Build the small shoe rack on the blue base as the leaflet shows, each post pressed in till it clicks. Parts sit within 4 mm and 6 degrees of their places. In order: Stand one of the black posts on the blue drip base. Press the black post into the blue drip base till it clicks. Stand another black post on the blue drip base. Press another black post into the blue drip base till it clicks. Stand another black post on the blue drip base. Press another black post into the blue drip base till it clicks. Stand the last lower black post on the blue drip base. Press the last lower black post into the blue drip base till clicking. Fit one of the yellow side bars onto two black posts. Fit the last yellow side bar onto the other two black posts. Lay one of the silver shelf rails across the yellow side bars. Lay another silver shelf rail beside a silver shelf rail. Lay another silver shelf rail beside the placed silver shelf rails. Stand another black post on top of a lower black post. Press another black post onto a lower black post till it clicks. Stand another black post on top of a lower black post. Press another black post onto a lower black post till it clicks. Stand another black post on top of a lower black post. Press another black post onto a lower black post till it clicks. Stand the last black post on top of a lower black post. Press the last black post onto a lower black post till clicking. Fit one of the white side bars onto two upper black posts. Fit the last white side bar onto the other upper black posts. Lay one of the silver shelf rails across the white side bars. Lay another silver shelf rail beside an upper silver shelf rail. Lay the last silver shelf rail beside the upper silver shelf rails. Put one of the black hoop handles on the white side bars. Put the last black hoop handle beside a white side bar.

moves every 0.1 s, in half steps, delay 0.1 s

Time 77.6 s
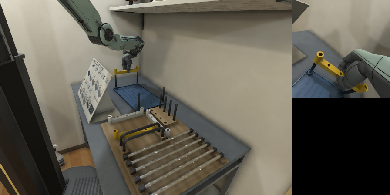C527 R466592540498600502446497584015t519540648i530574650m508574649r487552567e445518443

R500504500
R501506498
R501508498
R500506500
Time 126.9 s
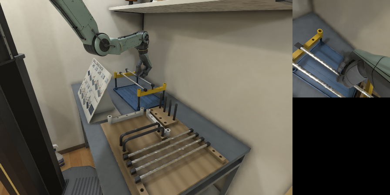C527 R491589503459587474573548548007t519543648i530569650m508569650r486552568e444528429

hold
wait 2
R501500498
R501502498
R500506500
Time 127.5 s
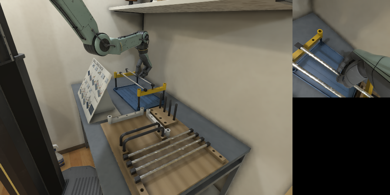C527 R491589503459587475573548548007t519543648i530569650m508569650r486552568e444527429

R500508500
R500506500
R500506500
R500506500
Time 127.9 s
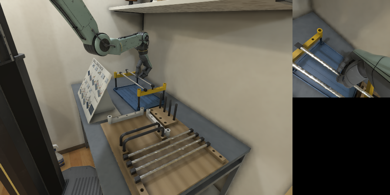C527 R491590503459587474573549548007t519543648i530569650m508569650r486552568e444527429

hold
hold
hold
R500502500
R498506499
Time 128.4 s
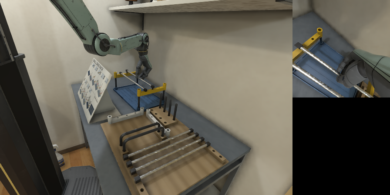C527 R491591503459587475573548548007t519543648i530569650m508569650r486552568e444527429

R498506499
R500508500
R500508500
R501508498
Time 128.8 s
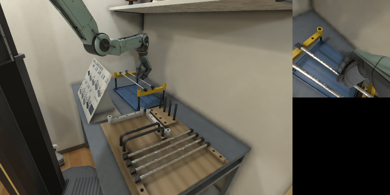C527 R491593503459587474573549548007t519543648i530569650m508569650r486552568e444527429

R501506498t500507498i500497499m500496498
Rt501500500i500501500m500499500
Rt500499500m500501500
hold
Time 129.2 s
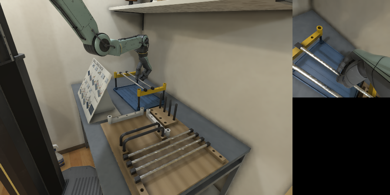C527 R491594502459587474573549548008t519542649i530570650m508569650r486552568e444528429

Rt499500500i500501500m500501500
Rt500499500i500501500m500501500
Rt500495500i500505500m500505500r500500501
Rt500493500i500507500m500507500r500498505
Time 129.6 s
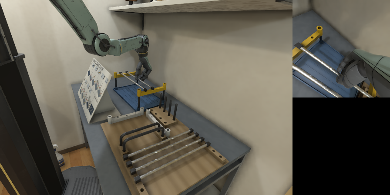C527 R491594503459587475573548548011t519541649i530571650m508571650r486552568e444528429

Rt500495500i500505500r500499506
Rr500499506
Ri500501500r500499506
Rr500498505
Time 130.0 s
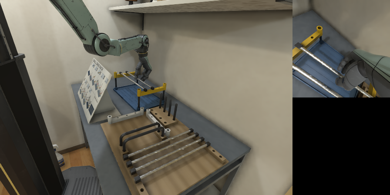C527 R491594502459587475573548548023t519535649i530577650m508577650r486551574e444528429

Rr500498504
hold
hold
R502486501r500500501
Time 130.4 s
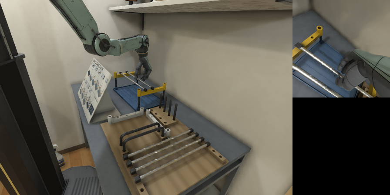C527 R491594502459587475573548548024t519534649i530578650m508578650r487548579e444528429

R504472502
R506466501498504499500
R509468493498510499500
R516466472498518499500
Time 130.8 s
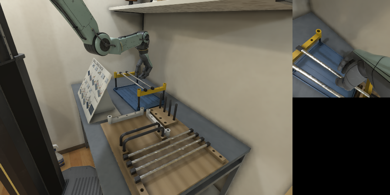C527 R492588503459588475574548546024t519534649i530578650m508578650r487548580e444527430

R524466449498526499500
R534468427498530499500
R539474410498532499500t501502500i501499500m500499500
R539482401498534499500t501503499m500498499
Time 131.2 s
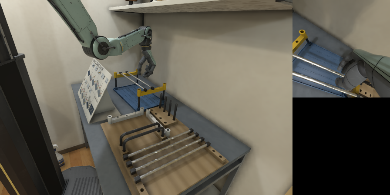C527 R498581490455588483583548530024t519534649i530578650m508578650r487548580e444530424

R538488399498532499500t501508498i500497499m500496498r500500498
R536494398496530500500t500501500i499500500m500499500r500500499
R534500397496530500500t500498501i500500501r500500501
R534504397498530499500r500500501
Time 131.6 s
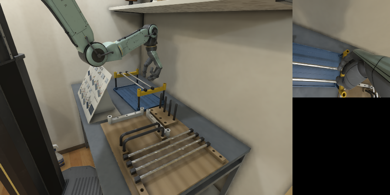C527 R506579469453588494588547508018t520539648i530576649m508575649r487548579e443535412

R531508398498530499500
R530512397496530498500
R528514396496528498500
R527518398498528499500i500500499
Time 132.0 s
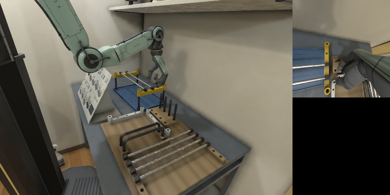C527 R513581446454589504588546487021t520536649i531577651m508576650r487548580e441538402

R525520397499528497500
R525522397499526497500
R524524399496526498500
R524524399496526498500
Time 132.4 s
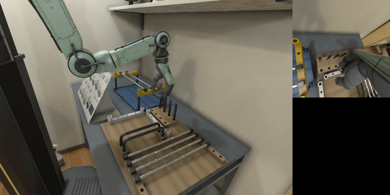C527 R518585424456589514583546469021t520536649i531576650m508576650r487548580e438540394

R522526400499526497500
R522528400499526497500
R522528400498526499500
R522528399496524498500
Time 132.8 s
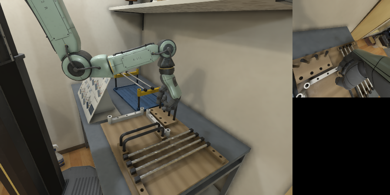C527 R523591402461589522576545453021t520536649i531576650m508576650r487548580e437541388

R524530399497524497500
R523530401499526497500
R523530403499526497500
R523532403497524497500
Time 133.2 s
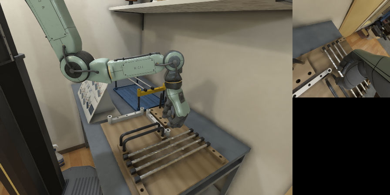C527 R529597380466590529565544439021t520536649i531576650m508576650r487548580e439541383

R523534403497524497500
R522534405499526497500
R521536411499526497500
R519536427497522497500
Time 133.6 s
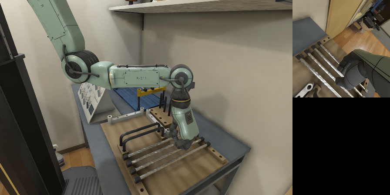C527 R534606357475590536551544426021t520536649i531576650m508576650r487548580e445538375

R513534449497518497500
R508528473496514498500
R502524490498508499500
R501524498
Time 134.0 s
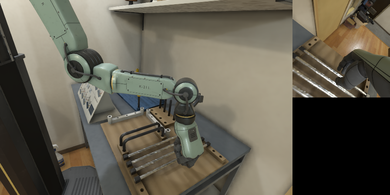C527 R536612350479590537544543421021t520536649i531576650m508576650r487548580e448537373

R502524501
R501524503
R499524502
R500522500
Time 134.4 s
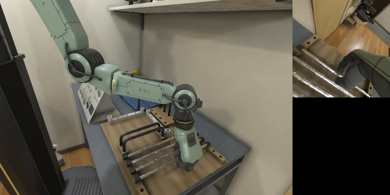C527 R536617350479590537544543421021t520536649i531576650m508576650r487548580e449537373

R500520500
R500512500
hold
hold
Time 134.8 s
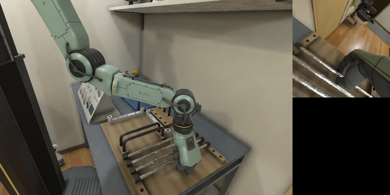C527 R536621350480591537544542421021t520536649i531576650m508576650r487548580e450536372

hold
Rt500503500m500498500
Rt500506500i500496500m500495500
Rm500495500
Rt500505500m500495500
Rt500505500i500496500m500495500
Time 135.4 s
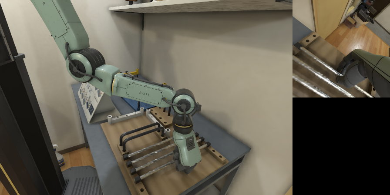C527 R536621350480591537544542421012t520541649i531573650m508571650r487548580e450536372

Rt500500499m500498500
Rt500500499i500496500m500500499
Ri500496500
Ri499500500m500499499
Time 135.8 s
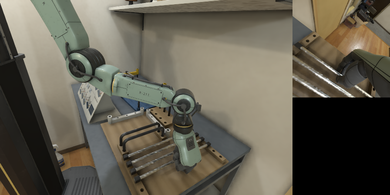C527 R536621350480591537544542421010t520541649i531570650m508570650r487548580e450536372

Rt500507498i499499499m500496499r500500499
Rt501514496i499496498m499493498r500500496
Rt502518495i499493498m499492497
Rt502516495i499493498m499492497r500500496
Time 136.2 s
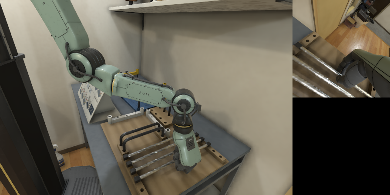C527 R536621350480591537544542421008t519543648i531569649m508569650r487548577e450536372

R500494500r500500497
R500490500r500500497
R500488500r500501497
R500490500r500501497
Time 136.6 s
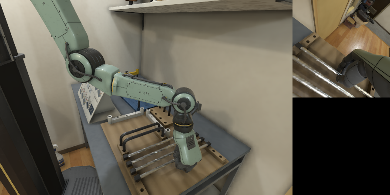C527 R536619350480591537544542421007t520543648i531569650m508569650r487549573e450536373

R500488500
R500488500m500491496r500501497
R500488500
R500484500
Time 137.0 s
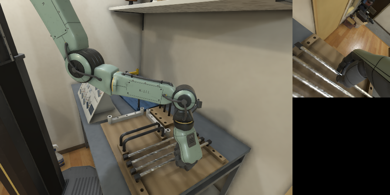C527 R536617350480591537544542421007t520543648i531569650m509569650r486550570e449537373

R500476500t501515495r500501498
R500472500
R500468500
R500470500
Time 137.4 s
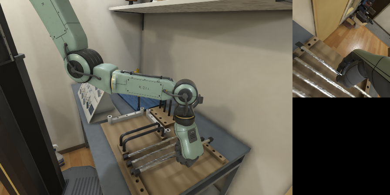C527 R536612350480591537544542421007t520543648i531569650m509569650r486551568e448537373

R500480500
hold
hold
hold
R504486511500494500500
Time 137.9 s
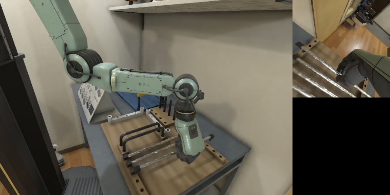C527 R536608350480591537544542421007t520543648i531569650m509569650r486551567e448537373

R509470524500488500500
R516460544500484500500
R520458563502482501500
R522456584502478501500
